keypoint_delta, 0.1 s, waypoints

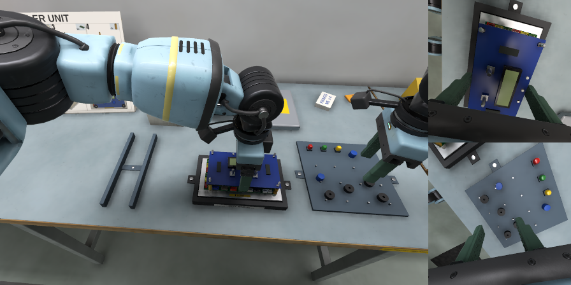R 327 368 250, -1 100 0, 35 0 94, 56. L 70 418 276, 0 100 1, 7 -1 100, 93. Base. Head 4 50. Camera 1292, 0 77 64, 100 0 0

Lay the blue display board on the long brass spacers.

R498500500504501500504500500 L499503501501502490502500506 B500500500 E498500
